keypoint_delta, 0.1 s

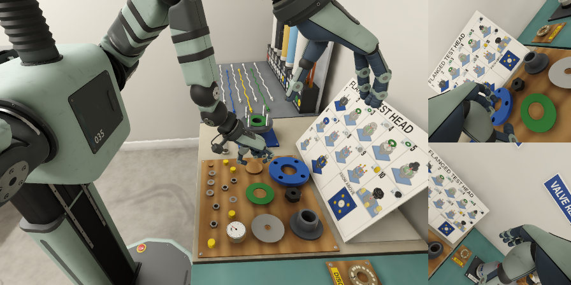R 146 146 296, 0 100 0, 99 0 -11, 81, tips 13 -10 103, 18 89 104, 3 90 105, -11 90 102. L 91 464 516, 7 100 -1, -100 7 2, 28, tips 13 -11 91, 13 -67 92, 6 -36 62, -8 -34 55. Base. Camera 573, -4 59 81, 100 6 0

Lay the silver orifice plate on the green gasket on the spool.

R500500500500499500500499500 L497518450494500501502500497t500500500i500500500m500500500r500500500 B500500500
